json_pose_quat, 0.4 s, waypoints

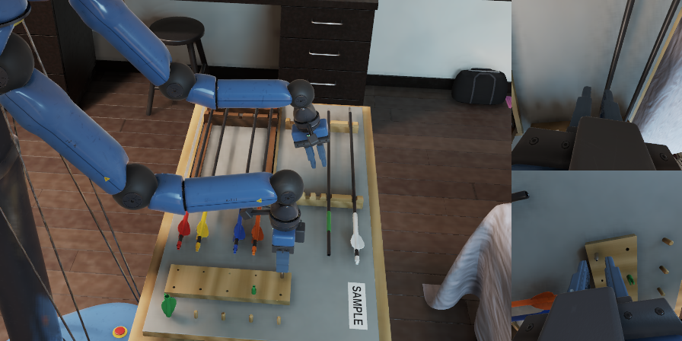R 605 -135 83, 0 0 -100, 0 -100 0, 26. L 683 268 81, 28 0 -96, 96 1 28, 19. Base. Camera 626 -1285 1229, -6 79 -61, 100 9 1
{"right": {"position": [0.605, -0.135, 0.083], "rotation": [0.001, -1.000, -0.002, -0.001], "gripper": 0.026}, "left": {"position": [0.683, 0.268, 0.081], "rotation": [0.100, 0.698, 0.702, 0.101], "gripper": 0.019}, "base": [0.000, 0.000, 0.000]}

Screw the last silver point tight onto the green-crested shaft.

{"left": {"position": [0.703, 0.268, 0.079], "rotation": [0.104, 0.697, 0.702, 0.105]}}
